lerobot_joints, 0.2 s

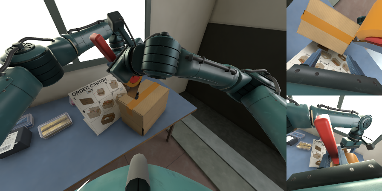R joints 85 20 -67 124 35 -75 31, 450 83 476, 74 59 -33, 67 -56 49, 22. L joints 100 7 -91 38 106 -97 -82, 603 72 347, -8 -16 -98, -91 42 0, 80. Torso joints 431. Base. Head -2 41. Camera 114 -3 617, 75 -3 -66, -3 -100 0
{"right_j1.pos": 84.9, "right_j2.pos": 19.7, "right_j3.pos": -66.9, "right_j4.pos": 123.7, "right_j5.pos": 35.4, "right_j6.pos": -75.5, "right_j7.pos": 30.8, "right_grip.pos": 20, "left_j1.pos": 99.8, "left_j2.pos": 6.5, "left_j3.pos": -90.6, "left_j4.pos": 38.0, "left_j5.pos": 105.7, "left_j6.pos": -96.8, "left_j7.pos": -81.8, "left_grip.pos": 73, "t1.pos": 431.0, "forward.pos": 0.0, "left.pos": 0.0, "turn_left.pos": 0.0, "pan.pos": -2.0, "tilt.pos": 41.0}

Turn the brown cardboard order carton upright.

{"right_j1.pos": 85.7, "right_j2.pos": 22.8, "right_j3.pos": -64.1, "right_j4.pos": 122.8, "right_j5.pos": 39.8, "right_j6.pos": -73.6, "right_j7.pos": 28.0, "right_grip.pos": 0, "left_j1.pos": 99.7, "left_j2.pos": 6.7, "left_j3.pos": -90.6, "left_j4.pos": 38.3, "left_j5.pos": 105.6, "left_j6.pos": -96.8, "left_j7.pos": -81.8, "left_grip.pos": 73, "t1.pos": 431.0, "forward.pos": 0.0, "left.pos": 0.0, "turn_left.pos": 0.0, "pan.pos": -2.0, "tilt.pos": 41.0}
